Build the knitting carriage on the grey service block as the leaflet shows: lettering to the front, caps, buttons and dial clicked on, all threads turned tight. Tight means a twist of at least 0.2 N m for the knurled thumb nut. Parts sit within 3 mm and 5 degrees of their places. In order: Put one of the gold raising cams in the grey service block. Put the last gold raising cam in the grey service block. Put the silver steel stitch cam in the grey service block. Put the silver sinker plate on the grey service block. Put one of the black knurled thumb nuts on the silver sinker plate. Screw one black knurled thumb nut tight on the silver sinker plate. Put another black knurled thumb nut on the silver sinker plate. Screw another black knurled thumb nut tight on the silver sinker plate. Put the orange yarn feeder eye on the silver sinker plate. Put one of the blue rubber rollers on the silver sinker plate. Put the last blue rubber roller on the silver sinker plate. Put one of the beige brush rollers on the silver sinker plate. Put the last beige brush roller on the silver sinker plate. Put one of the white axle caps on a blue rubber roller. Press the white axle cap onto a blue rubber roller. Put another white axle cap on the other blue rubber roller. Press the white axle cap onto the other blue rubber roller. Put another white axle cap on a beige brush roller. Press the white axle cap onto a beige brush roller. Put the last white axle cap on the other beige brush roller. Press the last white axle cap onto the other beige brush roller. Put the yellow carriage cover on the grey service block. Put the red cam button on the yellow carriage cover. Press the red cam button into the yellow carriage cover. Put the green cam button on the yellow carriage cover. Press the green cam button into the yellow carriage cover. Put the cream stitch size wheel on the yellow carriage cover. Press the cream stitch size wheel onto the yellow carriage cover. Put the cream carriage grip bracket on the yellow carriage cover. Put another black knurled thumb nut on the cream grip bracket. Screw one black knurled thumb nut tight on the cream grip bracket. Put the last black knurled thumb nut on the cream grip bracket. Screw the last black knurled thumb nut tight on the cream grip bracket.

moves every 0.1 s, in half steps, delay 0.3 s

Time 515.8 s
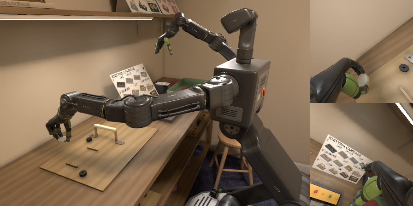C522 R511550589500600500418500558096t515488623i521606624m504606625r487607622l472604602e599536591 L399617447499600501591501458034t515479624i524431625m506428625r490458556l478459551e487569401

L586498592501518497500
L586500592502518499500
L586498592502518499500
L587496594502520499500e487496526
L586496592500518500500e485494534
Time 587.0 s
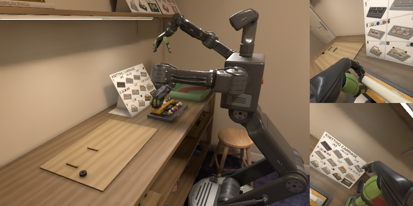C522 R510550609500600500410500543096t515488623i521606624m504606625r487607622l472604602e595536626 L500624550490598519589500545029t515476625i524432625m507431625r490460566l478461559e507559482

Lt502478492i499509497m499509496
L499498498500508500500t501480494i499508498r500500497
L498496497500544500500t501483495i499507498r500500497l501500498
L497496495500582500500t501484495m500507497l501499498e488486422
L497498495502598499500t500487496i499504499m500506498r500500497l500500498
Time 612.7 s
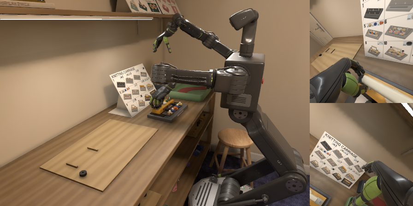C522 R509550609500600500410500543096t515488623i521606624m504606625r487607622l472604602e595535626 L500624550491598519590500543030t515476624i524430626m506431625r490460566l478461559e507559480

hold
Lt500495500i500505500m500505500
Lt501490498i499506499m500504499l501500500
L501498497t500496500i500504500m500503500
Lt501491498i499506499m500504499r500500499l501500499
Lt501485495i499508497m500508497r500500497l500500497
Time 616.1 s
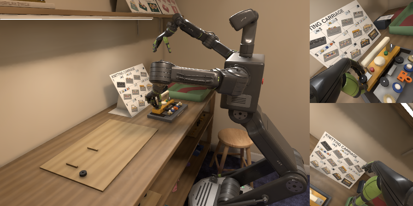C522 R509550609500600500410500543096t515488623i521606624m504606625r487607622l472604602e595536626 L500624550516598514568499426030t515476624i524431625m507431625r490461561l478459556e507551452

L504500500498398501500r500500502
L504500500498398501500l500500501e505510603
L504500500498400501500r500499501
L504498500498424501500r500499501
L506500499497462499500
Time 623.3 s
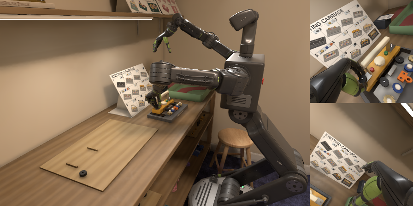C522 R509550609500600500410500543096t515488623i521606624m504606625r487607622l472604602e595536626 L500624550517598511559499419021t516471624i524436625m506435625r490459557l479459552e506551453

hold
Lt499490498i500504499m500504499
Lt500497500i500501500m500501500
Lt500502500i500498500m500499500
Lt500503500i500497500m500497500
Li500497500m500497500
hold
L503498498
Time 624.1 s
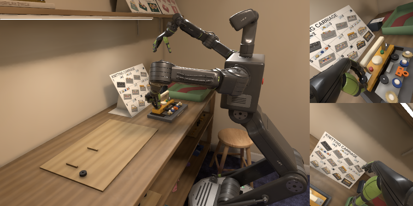C522 R509550609500600500410500543096t515488623i521606624m504606625r487607622l472604602e595536626 L500624550517598511552500414023t516473624i524436625m506436625r490457556l478459551e507551452

hold
L503498498500496500500i500499500m500498500r500501502l500501502
L505500497499472498500i500498500r500500504l500501503
L505500497499448498500r500501504
L503498498500436500500t499501500r500503504l501501505
L503498498498422501500r500503504
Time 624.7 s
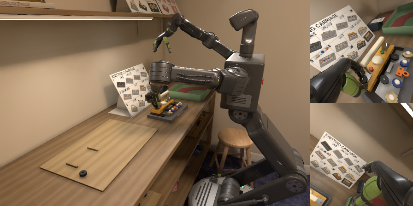C522 R509550609500600500410500543096t515488623i521606624m504606625r487607622l472604602e595536626 L500624550517598511553500415027t516475624i524433625m506433625r490457557l478459552e507551452

L504498500498408501500r500502504l501501504
L505498502500400500500l500500502e496512587
L504500500500400500500l500500502
L503498501498400501500r500499501l500500501e508514605
L504500500498406501500r500499501
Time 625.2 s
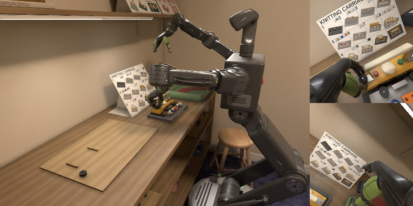C522 R509550609500600500410500543096t515488623i521606624m504606625r487607622l472604602e595536626 L500624550508598519594500465029t515476624i524431625m506431625r490461564l479461558e505555459

L504498500498440501500r500499501
L503500498497480499500
L503500496
hold
hold
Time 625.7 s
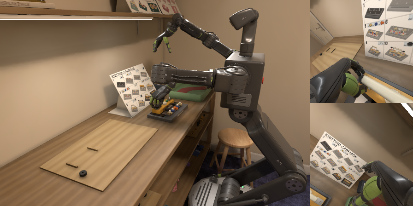C522 R510550609500600500410500543096t515488623i521606624m504606625r487607622l472604602e595535626 L500624550490598519590500544029t515476624i524431625m506431625r490460566l479461560e507559481

hold
Lt500495500i500503500m501504500
hold
Lm500504500
Lt500501500i500503500m500504500
Lt500501500i500503501m500499500
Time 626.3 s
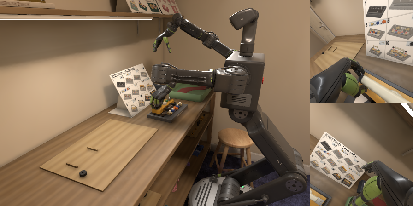C522 R510550609500600500410500543096t515488623i521606624m504606625r487607622l472604602e595535626 L500624550491598518589500545028t515475624i524432625m506432625r490460566l479461560e507559482

Li500503501m500499500
Lt501493499i500501500m500504499
Lt502482495i499506497m499510497r500500497l501500498
Lt502480494i499507497m499510496
Lt502479493i499508497m499510496r500500497l501500497
Lt502478492i499509497m500511495r500500497l501500497
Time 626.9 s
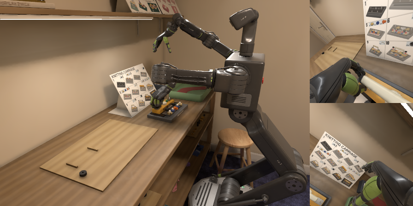C522 R509550609500600500410500543096t515488623i521606624m504606625r487607622l472604602e595535626 L500624550491598518589500545021t515472624i524437626m506435625r490460566l479461560e507559482

Lt502476492m500512495
L500496496500522500500i498509497r500500497l500500498e497490483
L498498497500562500500t502476491r500500497l500500498
L498498497502590499500t502477491l500500498e489484415
L498496497502598499500t502475491i498510497m500513495r500499497l500499498
L498496497502600499500t502473489i498511496m500514494l500499498e499488404
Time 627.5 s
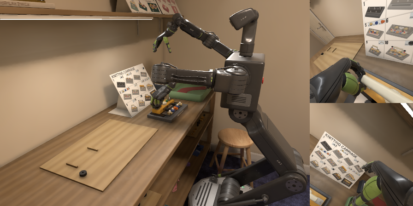C522 R510550609500600500410500543096t515488623i521606624m504606625r487607622l472604602e595535626 L501624550492598519592500539018t515470624i524437625m506436625r490460561l479461555e507558481

L499498498503600501500t501473489i498512496
L499496498503592501500t500474490r500499499l500499499e507482439
L499496498502576499500i499511496m500513494l500499499
L500496500502564499500e505476488
L500496500503552501500t500476491m499513495r499499499l500499499
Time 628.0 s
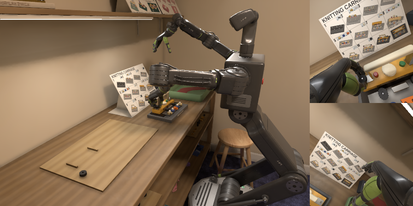C522 R509550609500600500410500543096t515488623i521606624m504606625r487607622l472604602e595536626 L500625550511598517584500446018t516469624i523437625m506436625r490459557l478460552e506553455

L500496500503530501500
Lt500477491i498510497m499512495r499498499
L500496500500502500500
hold
hold
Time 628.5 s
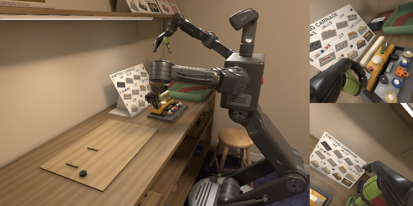C522 R509550609500600500410500543096t515488623i521606624m504606625r487607622l472604602e595535626 L500625550518598510552500415018t516470624i524437625m506436625r490458556l478458551e507550453

Lt499484495i499507498m500508497
Lt500495499i500502499m500502499
Lt500501500i500499500m500499500
Lt500503500i500496500m500497500
Lt500503500i500496500m500496500
hold
Li500499500
Lt499502500r500501502l500501501
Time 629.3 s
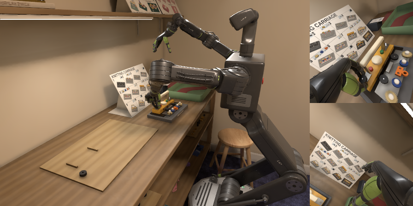C522 R509550609500600500410500543096t515488623i521606624m504606625r487607622l472604602e595536626 L500624550518598510551500414022t517473624i523435625m505435625r489457556l478458551e507550453

L503498498500494500500i500499500r500502506l501502505
L505500497500472500500m501499500r500502504l501501504e498518497
L505500497500450500500r501503504l501502504e494544494
L503500498500436500500r501502504l501501504
L502496499500422500500
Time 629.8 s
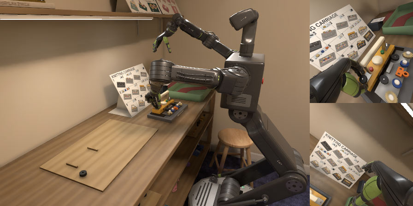C522 R509550609500600500410500543096t515488623i521606624m504606625r487607622l472604602e595536626 L500624550517598511555500417029t516476624i524432625m506432625r490458559l478460554e507550453

L504498500500412500500r500500502l500500503
L504498500498408501500r500500502e495510578
L504500500498408501500
L504498500498410501500e506508597
L506500499497420499500r500499501e510498588
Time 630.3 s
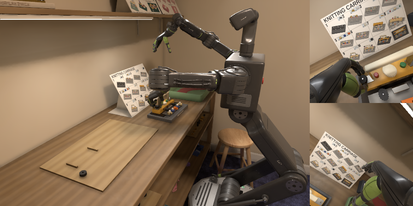C522 R509550609500600500410500543096t515488623i521606624m504606625r487607622l472604602e595535626 L500624550506598521596500472030t516476624i524431625m506431625r490461564l479461559e505558458

L504500500497454499500
L503498498498486501500
hold
hold
L501500497
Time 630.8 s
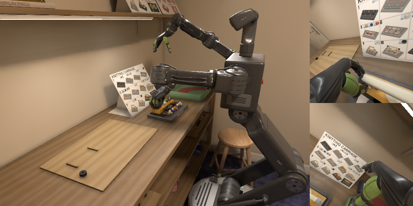C522 R510550609500600500410500543096t515488623i521606624m504606625r487607622l472604602e595536626 L500624550493598520594500534030t516476624i524431625m506431625r491460566l478461559e506559478

hold
L499500498
hold
L501500497
hold
hold
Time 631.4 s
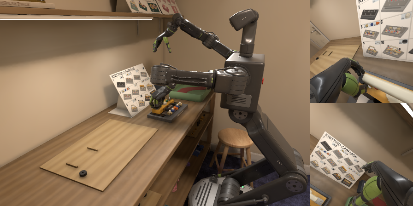C522 R510550609500600500410500543096t515488623i521606624m504606625r487607622l472604602e595536626 L500624550493598520594500533030t516476624i524431625m506431625r491460566l478461559e506559478

L501498497t499498500m500502500
Lt499495500i500503500m500504500
Lm500504500
Lt500501500m500504500
Lt500501500i500503501m500504501
Li500503501m500504501
Li500504500m500499500
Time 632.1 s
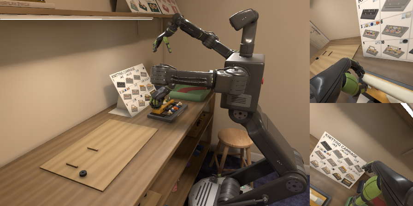C522 R510550609500600500410500543096t515488623i521606624m504606625r487607622l472604602e595536626 L500625550493598520594500533025t515474625i524433625m506434625r491460566l478461559e506559478

Lt501488497i499504498m500505497
Lt502476493i499509497m499511495r500500497l501500498
Lt502474491i498510496m499512495
Lt503472490i498512496m499514494l501499497
Lt503471488i498513495m499515493r499500497
Lt503469488i498514495m499516493l500500498
Lt503469487r500500497l500500498
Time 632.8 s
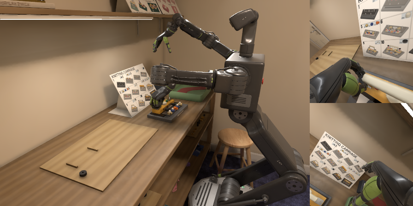C522 R510550609500600500410500543096t515488623i521606624m504606625r487607622l472604602e595536626 L500625550493598520594500533019t515472624i524438625m506437625r491460564l479461558e506559478

Lt503467485i498515494m500518491r500500497l500500498
Lt503465484l500499498
Lt502467486m500517492r500499497l500499498
L500496496500518500500t502468487i497514495l500499498
L500496496500542500500t501470488i497513496m500516493l500499498
L500496496502558499500t501472489i498512496r500499499e494488444
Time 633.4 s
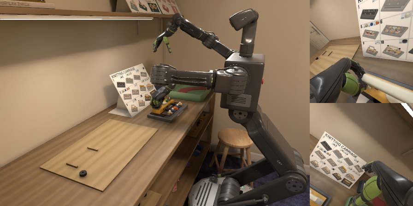C522 R510550609500600500410500543096t515488623i521606624m504606625r487607622l472604602e595536626 L500625550493598519594500533017t516471624i524439624m505437625r490460559l479460554e506559478

L500496496502562499500t499473490i498511496m501514494
L500496496502562499500t499474490m501513494r499499499
L500496496500562500500t499476491i498510496r499499499
L501496497500562500500t498476491m500512495e503492448
L502496499502562499500i498512496r500499499
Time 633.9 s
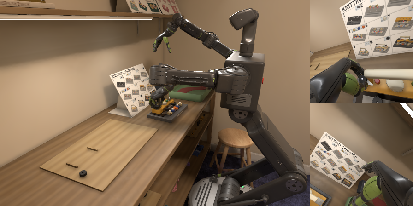C522 R509550609500600500410500543096t515488623i521606624m504606625r487607622l472604602e595535626 L500625550501598521600500497018t517471624i524438625m505438625r490459557l478458551e505557468

L502496499502564499500t498474490i498513495m499513494
L502496499503562501500t498473489i498514495m499514494e505486468
L502496499503544501500t498472489
L502496499502520499500t498471488i498515494m500515493
hold
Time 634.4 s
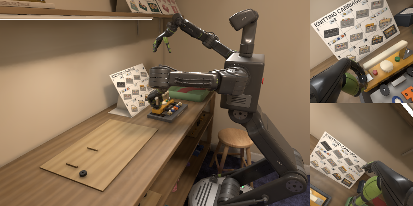C522 R509550609500600500410500543096t515488623i521606624m504606625r487607622l472604602e595536626 L500625550512598516582499443018t517471624i523437625m506438625r490457556l478458551e506556454

hold
Lt498473489i498514495m500513494
Lt498488496i499506498m500506497
Lt500501500i500499500m500499500
Lt500503500i500497500m500497500
Lt500504500i500496500m500496500
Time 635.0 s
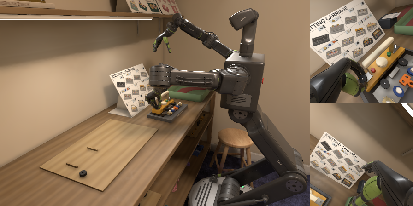C522 R509550609500600500410500543096t515488623i521606624m504606625r487607622l472604602e595535626 L500625550515598514569500428017t517470624i524437625m505438625r490457556l478458551e506554452

hold
hold
L502498499498476501500i500501500
L503500498498444501500i500501500
L505500497500426500500t499501500i500499500m500498500r500502503l500500502e495514544
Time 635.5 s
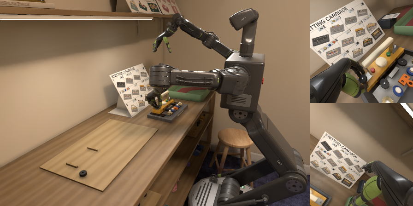C522 R510550609500600500410500543096t515488623i521606624m504606625r487607622l472604602e595535626 L500625550515598514569500428026t517475624i524433625m505434625r490457556l478458551e506554452

L503498498501422502500r500503503l500500503
L503498501498422501500r500502506e497506573
L504498500498422501500t499500501m501499501l501502505
L502498499498442501500r500501503l501501503
L502498499r500500502l500501502
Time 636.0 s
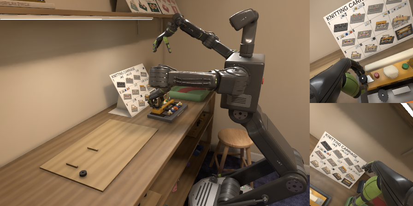C522 R509550609500600500410500543096t515488623i521606624m504606625r487607622l472604602e595536626 L500625550505598521597500475029t516476624i524432625m505432625r490460559l478458553e505557459

Li500499501r500500502l500500502
Lr500500502
Lr500500502
Lr500500502
Ll500501501
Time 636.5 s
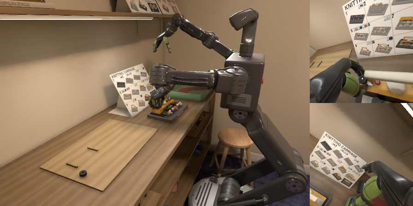C522 R509550609500600500410500543096t515488623i521606624m504606625r487607622l472604602e595536626 L500625550499598520600500508029t516476625i524431625m506431626r490460563l478460558e505558471

Lr500499501
L502496499
Ll501500501
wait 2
Lt499494500i500507500m500506500
hold
Lt500494500i500507500m500506500
Lt501489497i499505498m500505498l500500499
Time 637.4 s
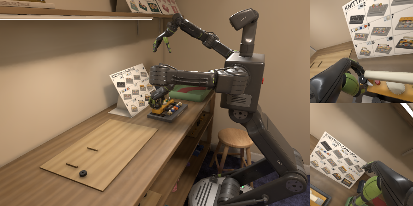C522 R509550609500600500410500543096t515488623i521606624m504606625r487607622l472604602e595535626 L500624550499598520600500508030t516476625i524431626m506431626r490460566l479461560e505558471

Lt502474490i498512495m499512494r500500497l500500497
Lt504466485i497516494m499516492
Lt503469487i498514495m499514493r500500497
Lt503467486i497516494m500517492r500500497l501499498
Lt503468486l501499498
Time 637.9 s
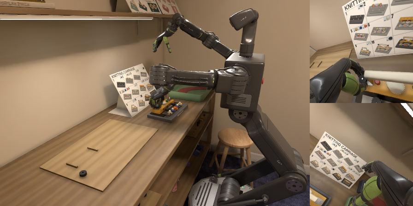C522 R509550609500600500410500543096t515488623i521606624m504606625r487607622l472604602e595535626 L500624550499598520600500508019t515470624i524437625m506436625r490460565l479461558e505558471

Lt503470487i497515495m499516493r500500497l501499498
Lt502474490i498512496m499513495r500500497l500500498
Lt501480493i499510497m499510496l500500498
L501498497500504500500t501478492m500511495r500499497l500500498
L501498497500520500500t501482494i499508497m499509496l500499498
L500496496503536501500t500483495r500499498l500499498e499494466
L498496497503542501500t500482494i499509497
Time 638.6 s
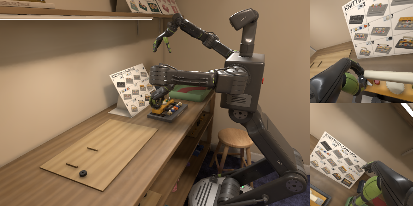C522 R510550609500600500410500543096t515488623i521606624m504606625r487607622l472604602e595535626 L500624550499598520600500508018t516470624i523437625m506436625r490460559l479460554e505558471

L499496498500542500500t499477492i498511497m500511496r499499499l500499499
L501496497500542500500t498471489i498513496m500512495
L500496500502544499500t498467485i497516494m500514494r499499499
L500496500502544499500t497467486r500499499e503494464
L500496500502544499500t497469487i498516494m501513495
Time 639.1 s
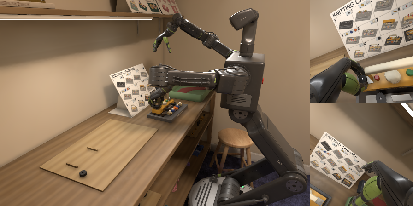C522 R509550609500600500410500543096t515488623i521606624m504606625r487607622l472604602e595535626 L500625550504598520598500478018t519471624i524438625m505437624r490459557l478458551e505557463

L500496500501542502500t496470487m501512495
L501496502501536502500t495471488i498514495m501511496
L503496501502522499500t494473489i497513496m500510496
Lt494475491i498512497m500508497
L503496501t493477491i498511496
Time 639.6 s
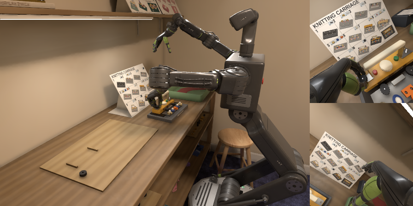C522 R509550609500600500410500543096t515488623i521606624m504606625r487607622l472604602e595536626 L500625550512598516581500442017t519470624i524438625m506438624r490457556l478458551e506556454

Lt493478492m500507497
Lt495486495i499507497m500505498
Lt499496499i500502500m500501500
Lt501501500i500499501m500499500
Lt501503500i500496500m500496500
Lt500505500i500493500m500494500r500500501l500500501
Lt498505500m501493500r500500503l501502503
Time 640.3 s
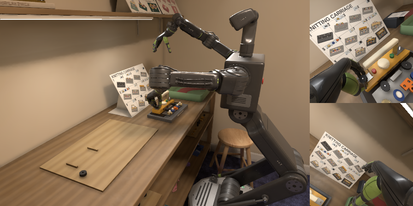C522 R509550609500600500410500543096t515488623i521606624m504606625r487607622l472604602e595536626 L500624550514598516576500435019t518471624i524437625m506438625r490457556l478458551e506556452

Lt497503500i500497500r500501504l501503504
Lt497500500m501499501r500502507l500501503
L501500497500488500500r500501504l500501502e499496507
L503500498498454501500i500501500m500501500r500499504l500500502
L506498499498422501500r500500502
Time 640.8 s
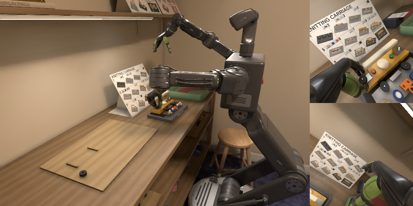C522 R510550609500600500410500543096t515488623i521606624m504606625r487607622l472604602e595536626 L500624550514598516575500434032t517477625i524430626m506430625r490458559l479460554e506556452

L506498499500408500500r500500502l500500502e495508574
L504498500500416500500
L503496501498450501500r500501501l500500502
L502498499498482501500r500501501
hold
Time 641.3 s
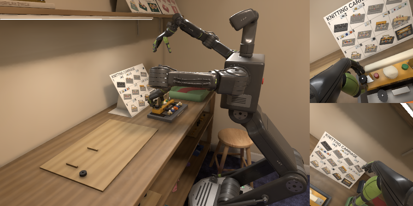C522 R509550609500600500410500543096t515488623i521606624m504606625r487607622l472604602e595536626 L500624550505598521597500477030t515476625i524431626m507431625r490459564l478460557e505557462

Lr500500501l501500501
hold
Lt500497500i500503500m500502500
Lt500494500i500506500m500505500
hold
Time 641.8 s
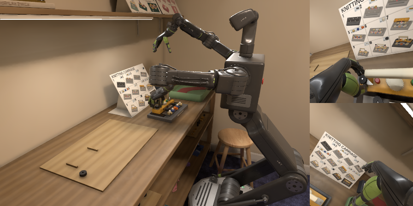C522 R509550609500600500410500543096t515488623i521606624m504606625r487607622l472604602e595536626 L500624550500598521600500500030t515476625i524431626m507431625r490460566l478460559e505558469

Lt500495500i500506500m500505500
Lt500497499i499502499m500501499
Lt501481494i498509497m499508497r500500498l500500499
Lt503467486i497516494m499515493r500500497l500500497
Lt504464483i497518493m499517492
Lt504468487i498516494m500515494r500500497
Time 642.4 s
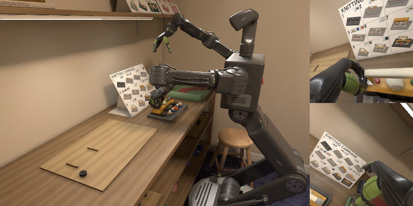C522 R509550609500600500410500543096t515488623i521606624m504606625r487607622l472604602e595536626 L500624550500598521600500500021t515472625i524437626m507435625r490460566l479460559e505558469

Lt504470487r500500497l501499498
Lt504469487l501499498
Lt504471488i497514495m499514494r500500497l501499498
Lt503472489l500500498
L499496498500514500500t503473490m499513495r500499497l500500498
L499496498500530500500t503475491i497513496m499512495l500500498
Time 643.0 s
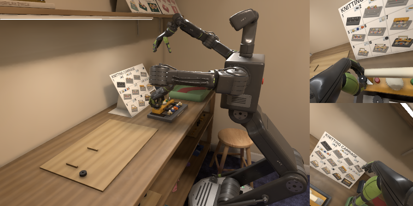C522 R510550609500600500410500543096t515488623i521606624m504606625r487607622l472604602e595536626 L501624550500598521600500500017t515470624i525438625m507436625r490460561l479459555e505558469

L499496498503540501500t502476491i497512496r500499498l500499498e500496463
L499496498503544501500m499510496r500499498
L502496499500544500500t499477492i498512496m500509497
L502496499500542500500t497477492m500507497r499499499
L503496501502544499500t495476491i499513496r499499499
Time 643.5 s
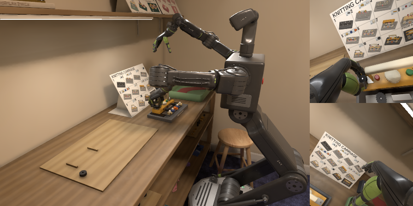C522 R509550609500600500410500543096t515488623i521606624m504606625r487607622l472604602e595536626 L500624550505598520597500477018t519470624i524437625m506437624r490459558l479459552e505557463

L503496501502544499500e504488475
L502496499500542500500t493477491m501508497r500499499
L499496498500542500500
L499496498502530499500t491477491m501509496
hold
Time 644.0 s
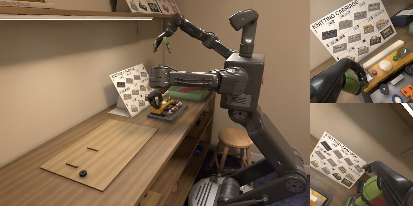C522 R509550609500600500410500543096t515488623i521606624m504606625r487607622l472604602e595536626 L500625550512598516581500441016t521469624i524439625m505437624r490458556l478458551e506556455

Lt489477491i498510496m500509497
hold
Lt495480493i498509497m500508498
Lt495491497i499504499m500504499
Lt500501500i501500500m501500500
Lt500503500i500498500m500497500
Lt499504500i500496500m500495500
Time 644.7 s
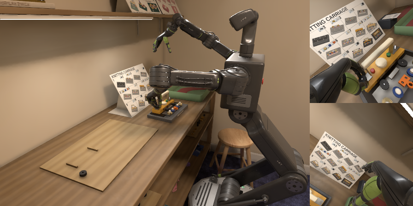C522 R509550609500600500410500543096t515488623i521606624m504606625r487607622l472604602e595536626 L500624550515598515570500428016t522469624i524438625m505437624r490457556l478458551e506555452

Lt496505500i500493500m500493500r500501502l500501502
Lt493505500i500494500r500502506l500501503
L502498499t494502500m501499500r500501505l501503504
Li499499500m501501501r500501503l501501505
L503500498498476501500r500500502l500500503
L505500497498440501500r500500502l500500503
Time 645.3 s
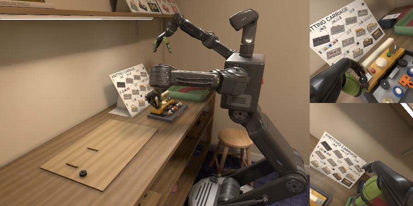C522 R509550609500600500410500543096t515488623i521606624m504606625r487607622l472604602e595536626 L500624550515598514569500428029t519475624i524431625m506430625r490458558l478459553e506554452

L506498499500418500500r500500502e493510550
L504498500500414500500r500500502
L504498500500412500500r500500502l500500501e498508579
L504500500498412501500r500500502
L504496500499438503500
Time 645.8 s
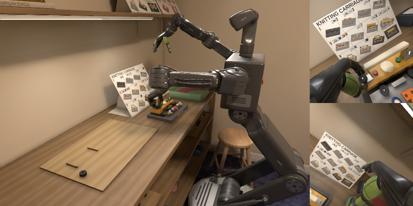C522 R509550609500600500410500543096t515488623i521606624m504606625r487607622l472604602e595536626 L500624550509598519591499458030t516476624i523430625m507431626r490459563l478461558e505556457

L504496500498474501500r500501501
Lr500501501
hold
Lt499498500i500502500m500503500
Lt499495500i500504500m500506500
